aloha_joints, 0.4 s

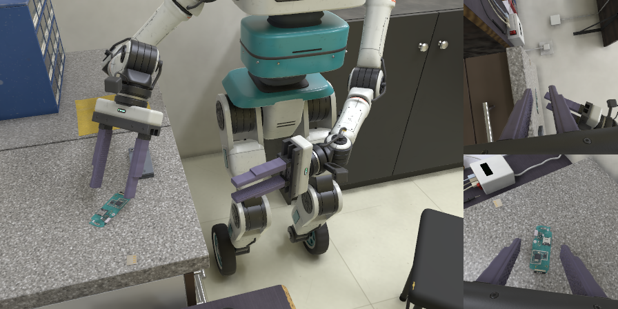R joints -14 45 24 126 -152 93 44, 403 -521 48, 45 -36 -82, -63 -78 0, 70. L joints 21 -11 -41 64 -80 34 -5, 462 -278 35, 25 -97 0, -1 0 100, 30. Torso joints 341. Camera 1064 -457 581, -78 21 -59, 27 96 -1
[0.368, -0.192, -0.720, 1.124, -1.399, 0.585, -0.087, 0.23, -0.241, 0.785, 0.424, 2.195, -2.652, 1.614, 0.762, 0.55, 0.341]

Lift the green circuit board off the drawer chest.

[0.373, -0.199, -0.719, 1.114, -1.399, 0.583, -0.086, 0.23, -0.240, 0.788, 0.416, 2.197, -2.661, 1.616, 0.765, 0.41, 0.341]
